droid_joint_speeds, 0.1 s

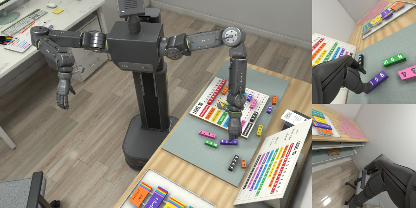R joints 144 76 -130 137 76 -72 63, 420 -259 1083, 0 0 -100, 100 0 0, 81, tips 13 -10 103, 18 89 104, 3 90 105, -11 90 102, -24 88 86. L joints -5 116 -46 106 53 1 59, 380 536 891, 0 0 -100, -100 -9 0, 15, tips 12 -20 104, 13 -59 106, 5 -36 62, -9 -34 55, -18 -33 50. Torso joints 720. Base. Camera 1250 436 2099, -64 -19 -75, -21 97 -8

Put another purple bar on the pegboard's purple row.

[0.00, 0.01, 0.00, 0.00, 0.00, 0.00, -0.01, 0.00, 0.000, 0.000, 0.000, 0.000, 0.000, 0.000, 0.000, 0.000, 0.000, 0.000, 0.000, 0.000, 0.000, 0.000, 0.000, 0.14, -0.33, -0.07, -0.12, -0.14, -0.16, -0.10, 0.78, 0.000, 0.000, 0.000, 0.000, 0.000, 0.000, 0.000, 0.000, 0.000, 0.000, 0.000, 0.000, 0.000, 0.000, 0.000, 0.001, 0.000, 0.000, 0.00]
